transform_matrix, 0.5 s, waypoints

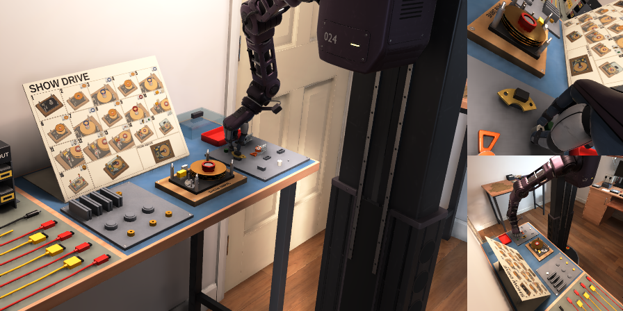R -51 -498 27, 0 0 -100, 98 -18 0, 1, tips 12 29 105, 14 49 106, 6 37 55, -8 34 50, -17 33 45. Base. Camera 1024 763 754, -59 -69 -41, -78 63 6
matrix: 0.181 0.984 0.004 -0.051 0.984 -0.181 0.001 -0.498 0.002 0.004 -1.000 0.027; gripper: 0.001; thumb: 0.012 0.029 0.105; index: 0.014 0.049 0.106; middle: 0.006 0.037 0.055; ring: -0.008 0.034 0.050; little: -0.017 0.033 0.045
base: 0.000 0.000 0.000

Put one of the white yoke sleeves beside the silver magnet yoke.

matrix: 0.207 0.978 0.004 -0.021 0.978 -0.207 0.000 -0.483 0.001 0.004 -1.000 0.081; gripper: 0.000; thumb: 0.013 0.041 0.101; index: 0.015 0.038 0.102; middle: 0.006 0.037 0.054; ring: -0.008 0.035 0.048; little: -0.017 0.034 0.044
